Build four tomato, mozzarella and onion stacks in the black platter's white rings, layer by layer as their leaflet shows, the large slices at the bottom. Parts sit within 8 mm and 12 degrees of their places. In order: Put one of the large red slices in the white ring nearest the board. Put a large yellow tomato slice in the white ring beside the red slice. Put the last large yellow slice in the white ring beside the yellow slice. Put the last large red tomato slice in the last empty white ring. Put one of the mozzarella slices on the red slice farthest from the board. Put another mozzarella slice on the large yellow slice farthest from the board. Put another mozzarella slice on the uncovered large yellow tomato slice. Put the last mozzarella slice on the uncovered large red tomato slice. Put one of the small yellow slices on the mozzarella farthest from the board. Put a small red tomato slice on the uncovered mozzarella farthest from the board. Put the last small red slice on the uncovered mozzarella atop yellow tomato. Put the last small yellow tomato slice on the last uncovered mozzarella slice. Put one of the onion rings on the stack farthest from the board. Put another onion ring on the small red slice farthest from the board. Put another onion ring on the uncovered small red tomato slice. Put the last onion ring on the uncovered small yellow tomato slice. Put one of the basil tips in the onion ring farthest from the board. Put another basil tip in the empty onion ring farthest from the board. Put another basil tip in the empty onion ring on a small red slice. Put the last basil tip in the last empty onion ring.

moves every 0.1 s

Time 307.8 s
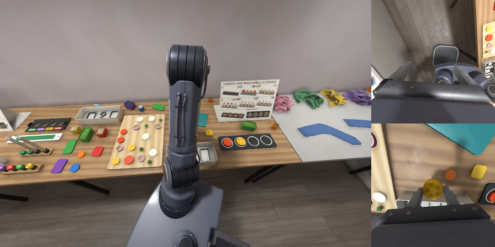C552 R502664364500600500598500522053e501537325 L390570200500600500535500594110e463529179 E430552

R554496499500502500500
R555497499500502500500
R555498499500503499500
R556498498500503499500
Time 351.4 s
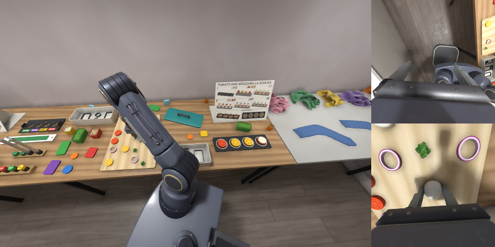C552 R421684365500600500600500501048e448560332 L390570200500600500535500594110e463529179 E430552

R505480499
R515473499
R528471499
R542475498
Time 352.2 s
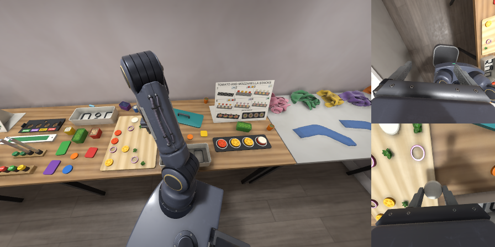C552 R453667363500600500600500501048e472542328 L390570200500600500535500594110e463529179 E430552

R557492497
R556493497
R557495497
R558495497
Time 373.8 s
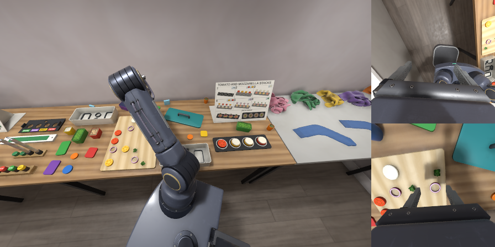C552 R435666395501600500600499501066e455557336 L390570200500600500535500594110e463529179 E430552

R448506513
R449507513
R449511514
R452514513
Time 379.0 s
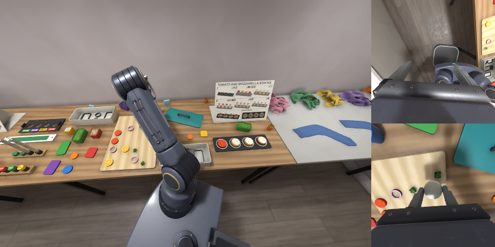C552 R441666396500600500600500501048e458557337 L390570200500600500535500594110e463529179 E430552

R553493486
R553494485
R553495484e526484495
R553496484e525486495
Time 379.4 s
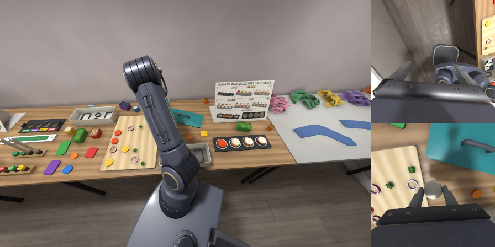C552 R463663390500600500600500501048e470548335 L390570200500600500535500594110e463529179 E430552

R554497483e527487495
R554497483
R553498483
R552498483500500500500
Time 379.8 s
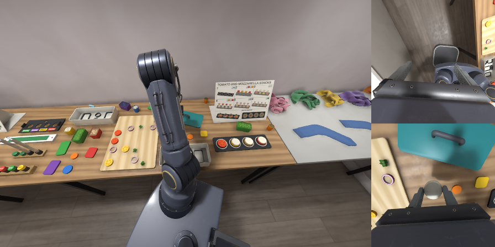C552 R486663382500600500600500501048e482543333 L390570200500600500535500594110e463529179 E430552

R553499482
R552499482
R553499481
R551500481
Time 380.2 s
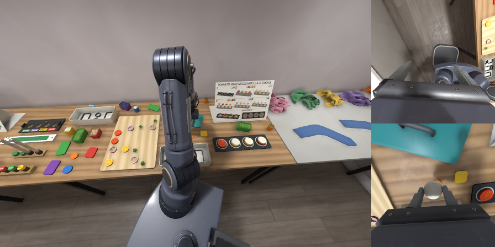C552 R508662375500600500600500501048e492541331 L390570200500600500535500594110e463529179 E430552

R552501480
R552501479
R551502480
R550503480
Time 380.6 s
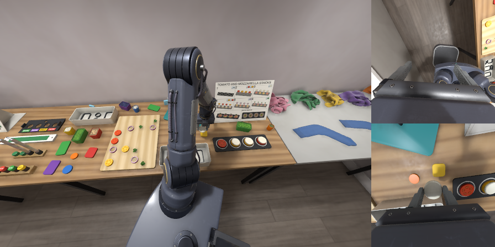C552 R530663366500600500600500501048e499541332 L390570200500600500535500594110e463529179 E430552

R552504479
R551506478
R549508478500500500500
R543511480
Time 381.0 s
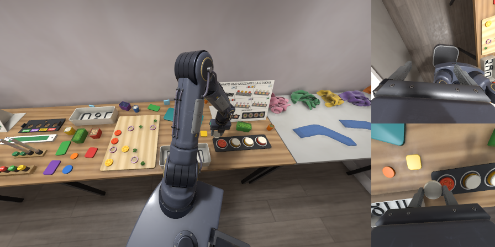C552 R552666356500600500600500500048e507546337 L390570200500600500535500594110e463529179 E430552

R534514485
R522516490
R510515495
R503509498
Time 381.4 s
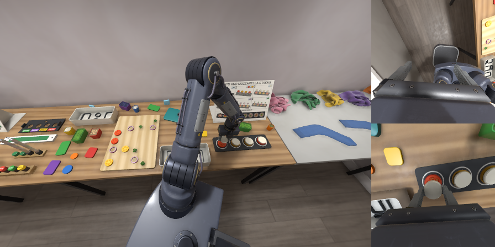C552 R562673352500600500600500501048e514553343 L390570200500600500535500594110e463529179 E430552

hold
hold
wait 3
R499500499
hold
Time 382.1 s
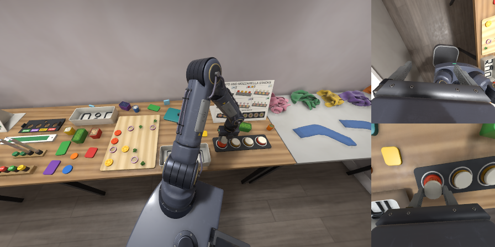C552 R562673352500600500600500501048e515553343 L390570200500600500535500594110e463529179 E430552

hold
hold
R500505499
R500512499
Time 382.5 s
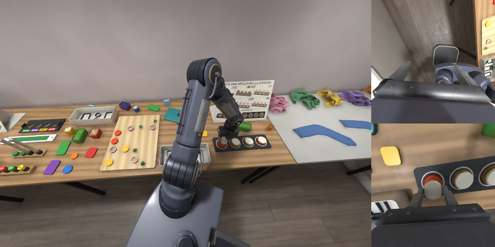C552 R562675352500600500600500501048e515554344 L390570200500600500535500594110e463529179 E430552

R500517499
R500518500
R500513500
R500507500500500500518
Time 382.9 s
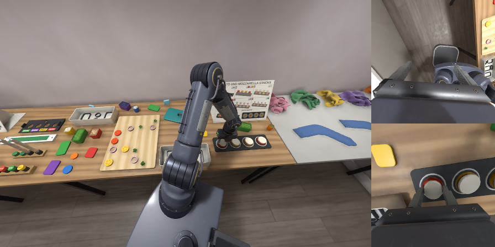C552 R562682352500600500600500501048e518558347 L390570200500600500535500594110e463529179 E430552

hold
R499500499
hold
hold
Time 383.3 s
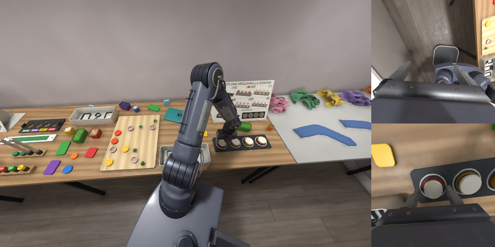C552 R562682352500600500600500501066e518559347 L390570200500600500535500594110e463529179 E430552

hold
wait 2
R500490500
R498480500500500500493
R490471501
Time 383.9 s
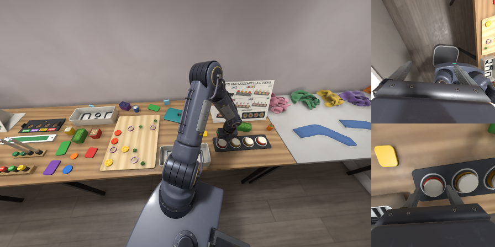C552 R562680352500600500600500501066e516556346 L390570200500600500535500594110e463529179 E430552

R480465503
R467468506
R455473508
R449480509500500500500
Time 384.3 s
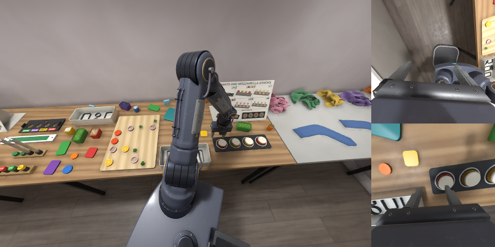C552 R551666355500600500600500501059e506544335 L390570200500600500535500594110e463529179 E430552

R447485508
R446488507
R445490506
R444492505
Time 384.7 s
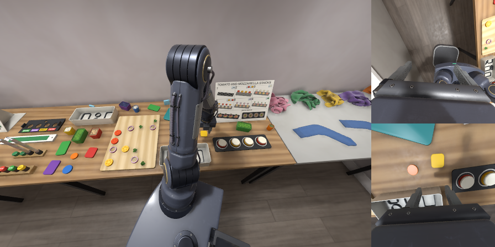C552 R525660359500600500600500501059e502536322 L390570200500600500535500594110e463529179 E430552

R444494504
R444495502
R445495501
R444496499
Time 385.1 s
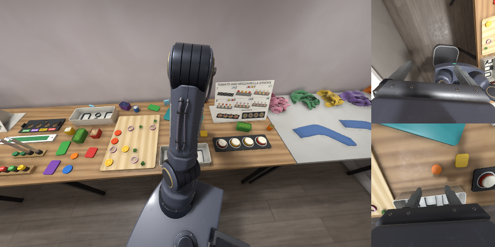C552 R501658361500600500600500501059e503534317 L390570200500600500535500594110e463529179 E430552

R444497498
R445499497
R444499496
R444500495e475503508
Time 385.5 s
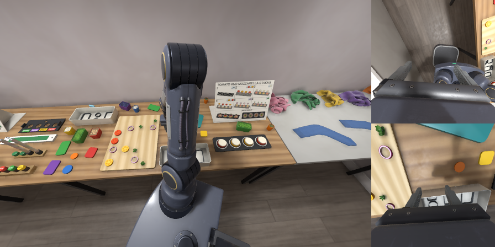C552 R477657360500600500600500501059e498535320 L390570200500600500535500594110e463529179 E430552

R445501493
R446502492
R445502491
R445503489
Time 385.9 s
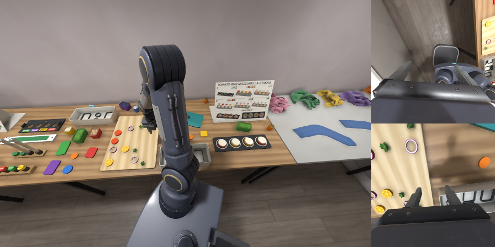C552 R453658357500600500600500500059e484537322 L390570200500600500535500594110e463529179 E430552

R447504488
R447506487
R448508486
R447510485
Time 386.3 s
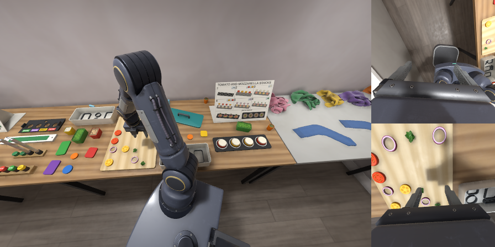C552 R429661352500600500600500500059e468541323 L390570200500600500535500594110e463529179 E430552

R449512485
R450517483
R455522484
R466528487
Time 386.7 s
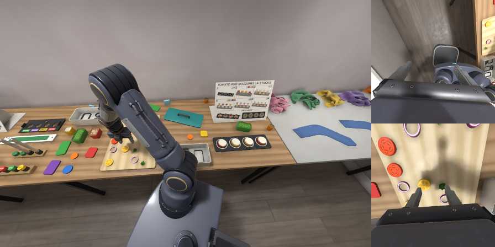C552 R408669346500600500600500501059e451549321 L390570200500600500535500594110e463529179 E430552

R479531492
R491527496
R498519499
R500510500
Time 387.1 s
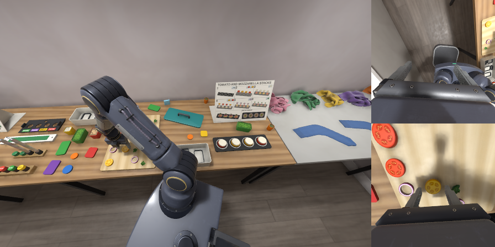C552 R402680343500600500600500500059e442557322 L390570200500600500535500594110e464529179 E430552

hold
R501499500500500500500
hold
hold
R501504500
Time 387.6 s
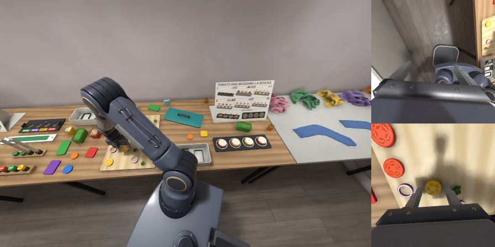C552 R402681343500600500600500501059e442558322 L390570200500600500535500594110e463529179 E430552

R502508500
R502508500
R501505500
hold
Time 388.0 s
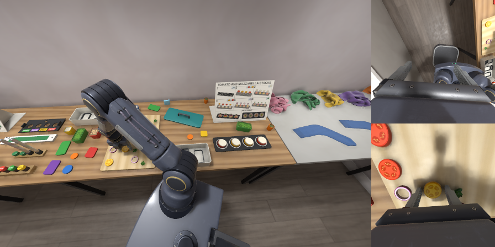C552 R402684344500600500600500501059e440560323 L390570200500600500535500594110e463529179 E430552

hold
R501499499500500500495
hold
hold
R501499500500500500495
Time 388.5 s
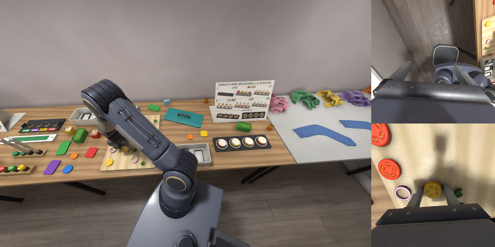C552 R402684343500600500600500501054e440560323 L390570200500600500535500594110e463529179 E430552

hold
R500499500500500500495
hold
R501500500500500500496
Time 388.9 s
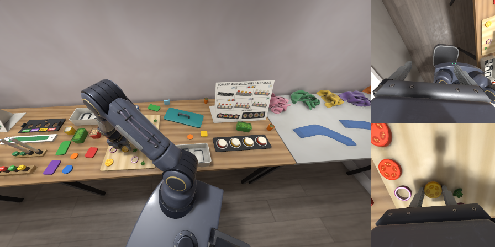C552 R402684344500600500600500501046e440560323 L390570200500600500535500594110e463529179 E430552

hold
hold
hold
hold
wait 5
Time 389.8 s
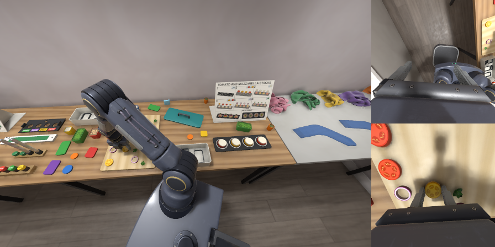C552 R402684344500600500600500501043e440560323 L390570200500600500535500594110e463529179 E430552

R502490500
R505480501
R515474506
R528474511
